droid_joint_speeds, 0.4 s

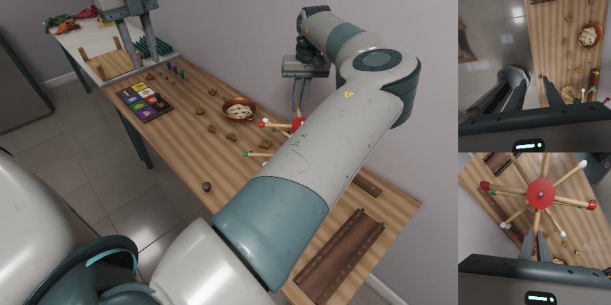R joints 101 17 -106 57 -74 85 11, 771 -156 307, -1 0 -100, -45 89 0, 11. L joints 128 42 -104 108 120 -93 136, 521 211 498, 0 0 -100, 95 -31 0, 44. Torso joints 763. Base. Camera 113 -325 803, 56 39 -74, 52 -85 -5

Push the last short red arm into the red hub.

[0.00, 0.01, 0.00, 0.02, 0.00, 0.00, 0.01, 1.00, 0.00, 0.00, 0.00, 0.00, 0.00, 0.00, 0.00, 0.66, 0.000, 0.000, 0.000, 0.000]
